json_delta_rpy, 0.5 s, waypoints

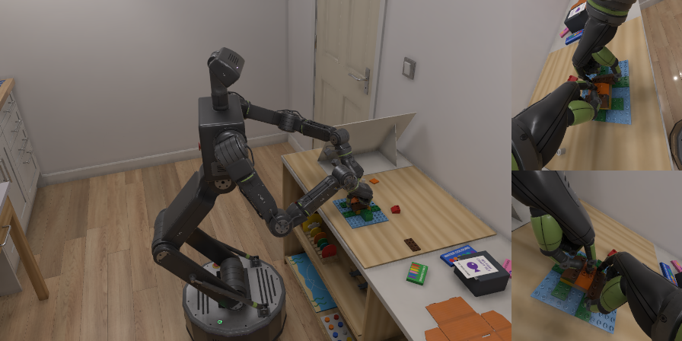R 540 -152 61, -3 20 -98, 99 16 0, 41, tips 15 9 124, 15 87 125, 7 44 74, -9 40 66, -21 39 60. L 524 -64 76, -15 4 -99, -62 78 13, 0, tips 33 -78 94, 29 -112 120, 5 -41 64, -9 -38 59, -22 -37 54. Base. Camera 6 -1532 1118, 8 85 -52, 99 -12 -5

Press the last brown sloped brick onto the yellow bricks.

{"right": {"position": {"x": 0.0, "y": -0.1, "z": -0.2}, "grip": 0.23, "thumb": {"thumb_x": 3.4, "thumb_y": 43.2, "thumb_z": -11.2}, "index": {"index_x": 4.3, "index_y": -42.0, "index_z": -9.3}, "middle": {"middle_x": 0.0, "middle_y": 0.1, "middle_z": -4.7}, "ring": {"ring_x": 0.0, "ring_y": 0.0, "ring_z": -4.1}, "little": {"little_x": 1.0, "little_y": 0.5, "little_z": -4.0}}, "left": {"position": {"x": -0.1, "y": 0.1, "z": -2.7}, "thumb": {"thumb_x": 0.3, "thumb_y": -0.4, "thumb_z": 0.5}, "index": {"index_x": -0.9, "index_y": 4.1, "index_z": 1.3}, "middle": {"middle_x": 0.0, "middle_y": 0.0, "middle_z": -0.1}, "ring": {"ring_x": 0.0, "ring_y": -0.1, "ring_z": -0.1}, "little": {"little_x": -0.3, "little_y": -0.8, "little_z": 0.7}}}
